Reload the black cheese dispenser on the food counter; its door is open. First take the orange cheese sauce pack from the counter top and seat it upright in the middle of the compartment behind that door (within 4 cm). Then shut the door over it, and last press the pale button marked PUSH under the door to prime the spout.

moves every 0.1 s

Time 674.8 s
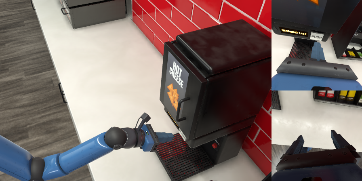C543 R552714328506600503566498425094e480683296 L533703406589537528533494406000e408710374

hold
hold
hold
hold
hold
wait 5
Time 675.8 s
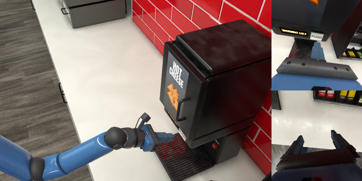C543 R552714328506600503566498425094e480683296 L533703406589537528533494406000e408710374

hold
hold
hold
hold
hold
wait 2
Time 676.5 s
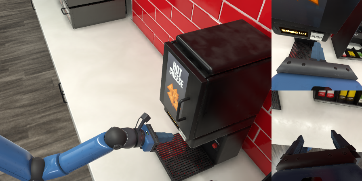C543 R552714328506600503566498425094e480683296 L533703406589537528533494406000e408710374

hold
hold
hold
hold
hold
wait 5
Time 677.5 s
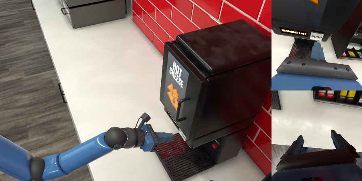C543 R552714328506600503566498425094e480683296 L533703406589537528533494406000e408710374

hold
hold
hold
hold
hold
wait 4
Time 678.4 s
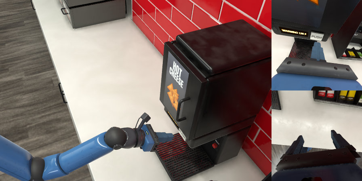C543 R552714328506600503566498425094e480683296 L533703406589537528533494406000e408710374

hold
hold
hold
hold
hold
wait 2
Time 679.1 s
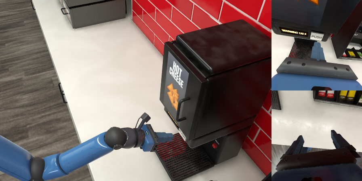C543 R552714328506600503566498425094e480683296 L533703406589537528533494406000e408710374

hold
hold
hold
hold
hold
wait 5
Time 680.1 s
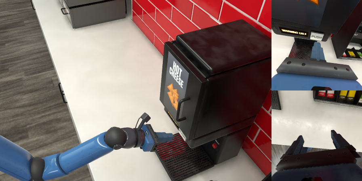C543 R552714328506600503566498425094e480683296 L533703406589537528533494406000e408710374

hold
hold
hold
hold
hold
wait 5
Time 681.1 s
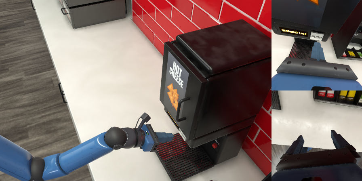C543 R552714328506600503566498425094e480683296 L533703406589537528533494406000e408710374

hold
hold
hold
hold
hold
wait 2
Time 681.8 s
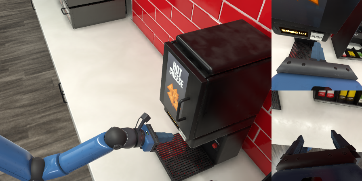C543 R552714328506600503566498425094e480683296 L533703406589537528533494406000e408710374

hold
hold
hold
hold
hold
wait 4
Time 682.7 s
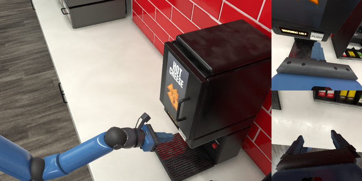C543 R552714328506600503566498425094e480683296 L533703406589537528533494406000e408710374

hold
hold
hold
hold
hold
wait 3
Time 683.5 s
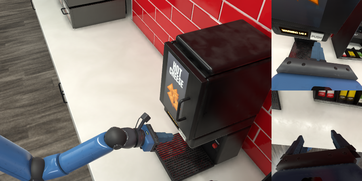C543 R552714328506600503566498425094e480683296 L533703406589537528533494406000e408710374

hold
hold
hold
hold
hold
hold
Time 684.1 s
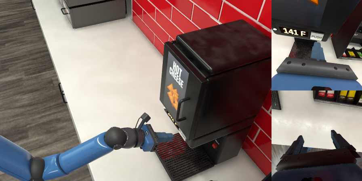C543 R552714328506600503566498425094e480683296 L533703406589537528533494406000e408710374

L507500503
L514500507
L518499508
L518500508
L516500507
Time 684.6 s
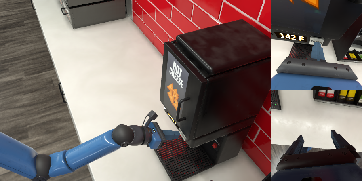C543 R552714328506600503566498425094e480683296 L540703409589537528533494406000e414706376

L512499506500499500500
L506499503
hold
hold
hold
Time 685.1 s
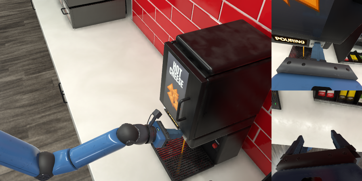C543 R552713328506600503566498425094e480683296 L543703410588537529533494406000e417704376

L495499498499500500500
L487499495499500501500
L476500490500500502500
L467500485500501503540
L460497482499501503540
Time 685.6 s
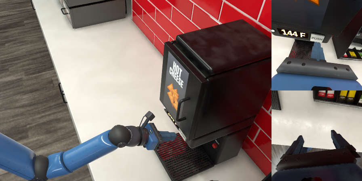C543 R553714328505600502566498425094e480683296 L534703406587540528533494406000e410709374

L457495481499500503540
L460494482499500503540
L466494485499501503540
L474496489499501502540
L481497492499500502540
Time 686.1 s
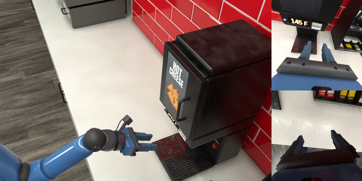C543 R552714328506600503566498425094e480683296 L514700398585545527532494406045e396714370

L490498495500500502540
L497499498500500501535
L500500500500500500500
L500500500
hold
